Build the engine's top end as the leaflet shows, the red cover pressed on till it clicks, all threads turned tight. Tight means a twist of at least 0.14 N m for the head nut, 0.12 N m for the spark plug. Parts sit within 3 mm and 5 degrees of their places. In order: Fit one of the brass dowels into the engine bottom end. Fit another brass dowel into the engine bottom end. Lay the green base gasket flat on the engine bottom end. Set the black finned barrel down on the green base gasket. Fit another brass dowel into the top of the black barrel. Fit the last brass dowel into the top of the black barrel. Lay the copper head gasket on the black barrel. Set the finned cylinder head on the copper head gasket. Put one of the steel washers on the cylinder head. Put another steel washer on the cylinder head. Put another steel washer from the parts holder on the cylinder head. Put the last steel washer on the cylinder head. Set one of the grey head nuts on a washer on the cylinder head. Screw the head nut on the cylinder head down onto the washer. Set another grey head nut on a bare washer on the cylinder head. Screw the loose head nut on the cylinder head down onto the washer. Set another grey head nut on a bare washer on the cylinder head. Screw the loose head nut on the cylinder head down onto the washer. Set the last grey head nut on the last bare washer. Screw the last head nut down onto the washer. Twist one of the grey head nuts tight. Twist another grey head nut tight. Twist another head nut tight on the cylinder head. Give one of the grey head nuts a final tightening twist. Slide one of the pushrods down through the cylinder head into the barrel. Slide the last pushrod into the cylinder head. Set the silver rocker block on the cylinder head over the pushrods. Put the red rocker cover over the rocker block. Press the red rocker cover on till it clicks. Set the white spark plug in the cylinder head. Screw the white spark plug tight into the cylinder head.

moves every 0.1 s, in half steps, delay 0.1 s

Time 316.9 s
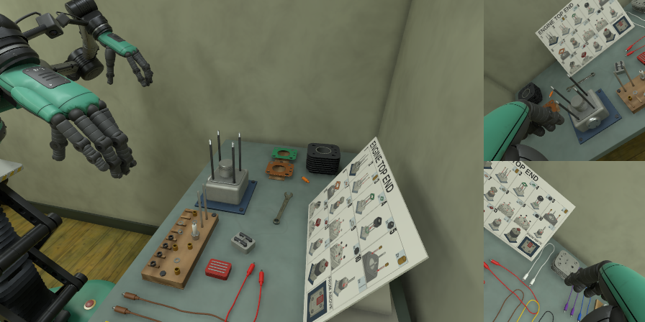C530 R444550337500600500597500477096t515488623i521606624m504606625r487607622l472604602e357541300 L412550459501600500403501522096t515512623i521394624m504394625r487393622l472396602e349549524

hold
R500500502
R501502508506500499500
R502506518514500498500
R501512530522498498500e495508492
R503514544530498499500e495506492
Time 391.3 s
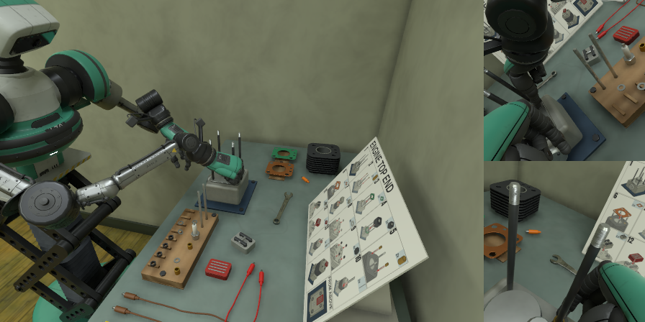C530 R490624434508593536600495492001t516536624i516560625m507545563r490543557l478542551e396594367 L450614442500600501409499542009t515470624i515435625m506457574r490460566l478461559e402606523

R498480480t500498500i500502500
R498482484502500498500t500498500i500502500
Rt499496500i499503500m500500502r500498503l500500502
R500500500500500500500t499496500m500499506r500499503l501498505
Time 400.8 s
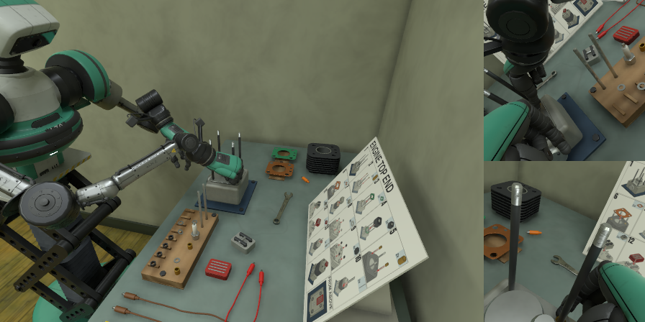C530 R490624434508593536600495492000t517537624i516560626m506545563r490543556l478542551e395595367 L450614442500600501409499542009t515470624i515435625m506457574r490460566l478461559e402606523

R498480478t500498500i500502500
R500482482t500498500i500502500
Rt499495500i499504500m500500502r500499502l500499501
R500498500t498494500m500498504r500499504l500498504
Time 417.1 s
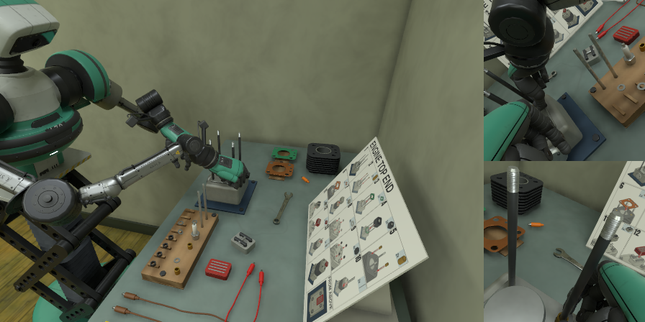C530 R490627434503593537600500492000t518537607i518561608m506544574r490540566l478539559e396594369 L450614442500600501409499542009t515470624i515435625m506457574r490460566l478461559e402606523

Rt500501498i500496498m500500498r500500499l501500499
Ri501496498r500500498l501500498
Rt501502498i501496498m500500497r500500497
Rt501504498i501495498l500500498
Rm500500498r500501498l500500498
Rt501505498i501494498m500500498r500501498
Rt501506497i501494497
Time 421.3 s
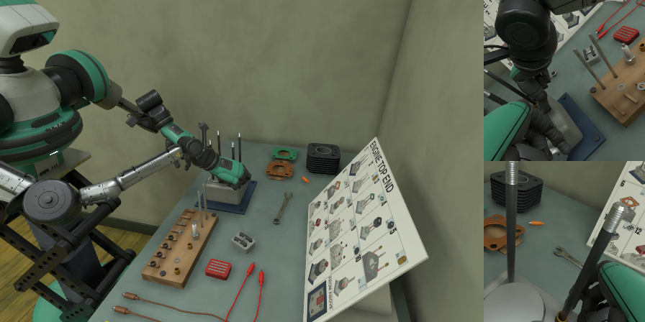C530 R491628434503593537600500492012t518527607i517566608m506543571r490540561l479539555e396595369 L450614442500600501409499542009t515470624i515435625m506457574r490460566l478461559e402606523

R498488500500502502500r500500502 L500500500
R498482496t500503499i501496499r500500503l500500503
R499480488t501510497i502491496m500500498r500501500l500501500
R500486484t500502500i500501500m500500501r500500502l500500502
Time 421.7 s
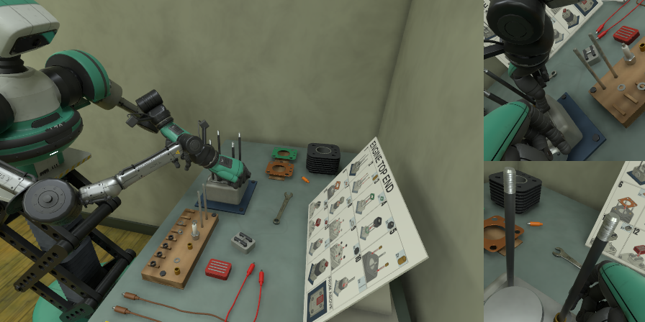C530 R490626434503593537600501491012t517526606i518564608m506543574r490540565l479539558e396594369 L450614442500600501409499542009t515470624i515435625m506457574r490460566l478461559e402606523

Rt500500501i499503501
hold
hold
hold
hold
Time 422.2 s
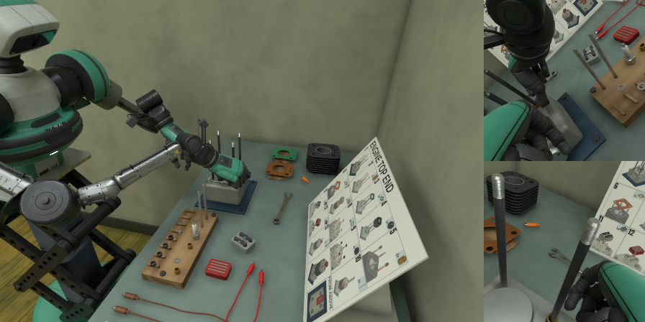C530 R490625432503593537600501491011t518528607i517565608m506543574r490540566l478539560e396594367 L450614442500600501409499542009t515470624i515435625m506457574r490460566l478461559e402606523

hold
R500498502
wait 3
Lt500502501i499498501
Lt500510502i499488502
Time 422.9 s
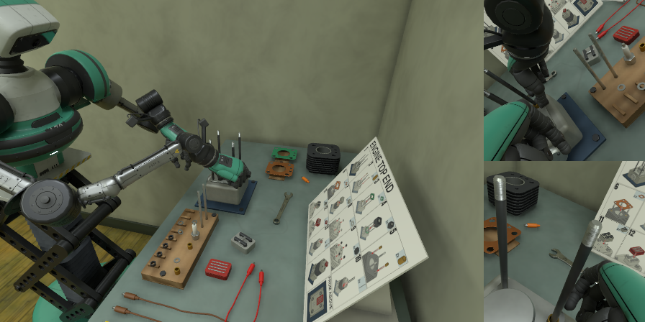C530 R491625432503593537600501491011t518528607i517565608m506543574r490540566l478539560e396594367 L450614442500600501409499542009t515470624i515435625m506457574r490460566l478461559e402606523

Lt500525503i499474502
Lt500535499i500465498
Lt501532497i501471496
hold
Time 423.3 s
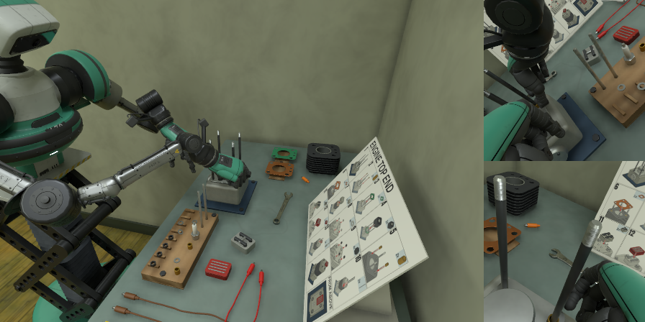C530 R491625432503593537600501491011t518528607i517565608m506543574r490540566l478539560e396594367 L450614442500600501409499542053t515498626i514405627m506457575r490460566l478461559e402606523

hold
Lt500503499
hold
L503504512498498500500t500490501i500505501
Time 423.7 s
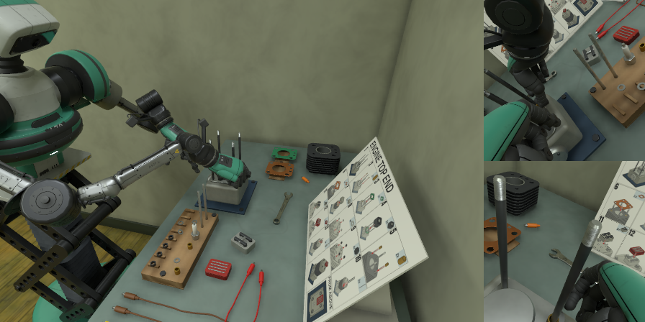C530 R491625432503593537600501491011t518528607i517565608m506543574r490540566l478539560e396594367 L450614442500600501409499542072t515512623i515394624m506457575r490460566l478461559e402606523

L510510533494492501500t500485501i500511501
L517516561490486499500t500485498i500511501
L523520584488480499500t500488492i500512496
L535524595486478500500t500487485i500514488
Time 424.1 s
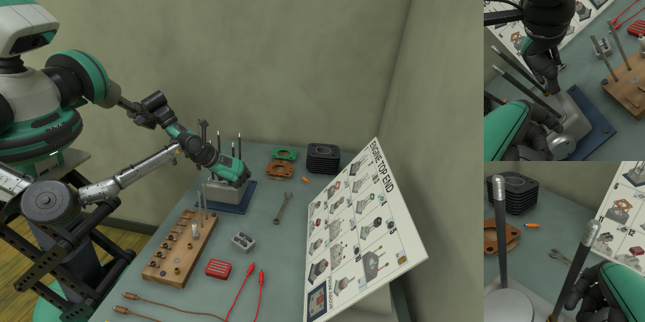C530 R491625432503593537600501491011t518528607i517565608m506543574r490540566l478539560e396594367 L452617451500600496406501535050t515496623i515406625m506457575r490460566l478461559e396605529

L549524593486474502500t500490485i500514483
L562524586488472501500t500495491i500508488
L571522579488472499500t500497496i500503494
L578522572488472499500i500500501m500500499
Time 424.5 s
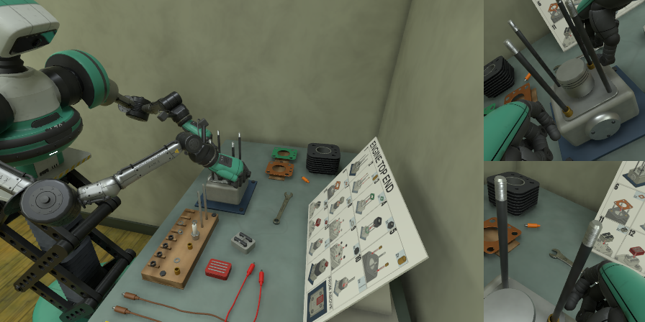C530 R491625432503593537600501491011t518528607i517565608m506543574r490540566l478539560e396594367 L463622469501599486402503517031t516485608i516422609m506457575r490460566l478461559e384600540

L584520567490470499500t500495499i500503500m500500497r500499498l501499498
L587520563490470501500t500499500i500500499m500500499r500500501l501500500
L589520559492470501500t501497499i501503497m500500499r500500499l500500499
L589520557492470499500t500502500i500499499m500500502r500500501l500500501
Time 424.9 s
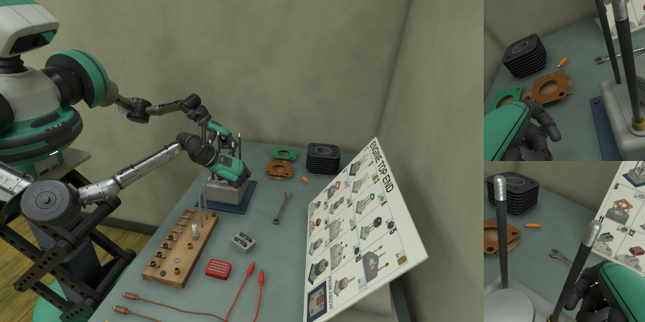C530 R491625432503593537600501491011t518528607i517565608m506543574r490540566l478539560e396594367 L481626483504597478400503496027t516482607i516423608m506457573r490460565l479461559e385602539

L591518554492470499500
L592518552494470499500r500500501
L594516550494470499500
L594516548494472499500
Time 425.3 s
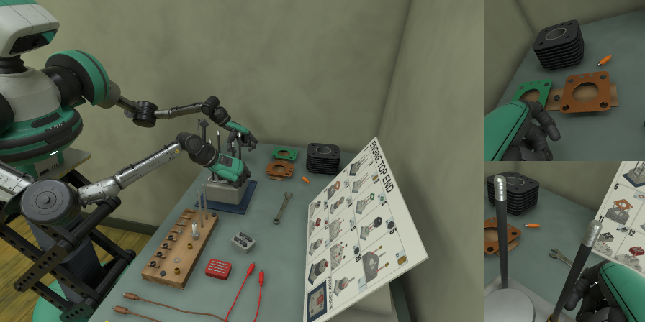C530 R491625432503593537600501491011t518528607i517565608m506543574r490540566l478539560e396594367 L503630496509596473404501472029t516483607i516423608m506457575r490460566l479461559e396604531

L594516548496472498500
L589514544498474498500
L581512537498478498500
L563510527498482498500
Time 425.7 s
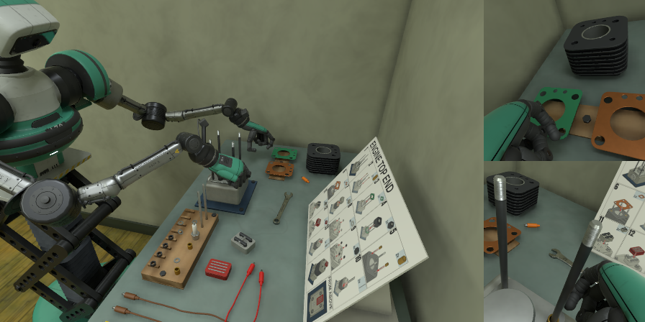C530 R491625432503593537600501491011t518528607i517565608m506543574r490540566l478539560e396594367 L519634504513595471410500457029t516483607i516423608m506457575r490460566l479461559e405603524

L546506519498486498500
L530502513500490498500
hold
hold
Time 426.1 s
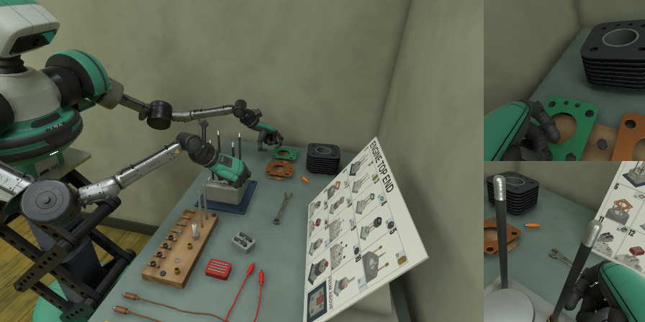C530 R491625432503593537600501491011t518528607i517565608m506543574r490540566l478539560e396594367 L528635508516594471414499449029t516483607i516423608m506457575r490460566l479461559e413599517

L500498498
hold
L504504500
L512516503
